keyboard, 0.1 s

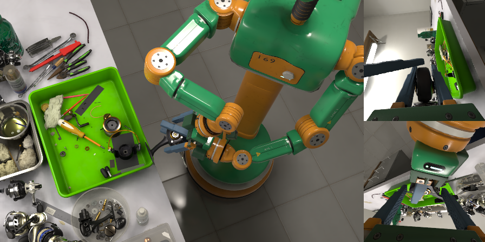R 47 1106 438, -54 83 12, -23 0 -97, 80. L 26 1118 464, -92 1 40, 1 100 -1, 32. Camera 1261, 6 92 40, 100 -6 0

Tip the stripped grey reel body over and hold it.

R> a1 r14 w1 L> x31
